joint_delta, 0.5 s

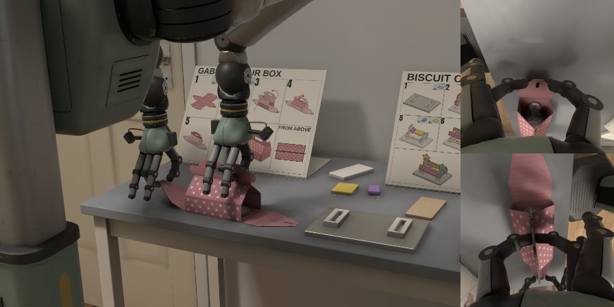R joints 102 23 -124 111 -59 3 1, 449 -110 841, -4 0 -100, -99 12 4, 0, tips 0 -13 128, 23 79 145, 0 2 129, -23 78 145. L joints 95 23 -122 104 -56 -2 -18, 474 96 800, 0 -7 -100, 99 -11 1, 29, tips 0 26 129, 23 -90 139, 0 -21 130, -23 -89 140. Torso joints 728. Base. Camera -686 -665 1261, 86 43 -27, 44 -90 -4

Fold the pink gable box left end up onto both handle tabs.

R497499499497502500499500t500508495i500500500m500487491r500500500 L532505546536512540538486t500494498i500504503m500508497r500501500 B500500500
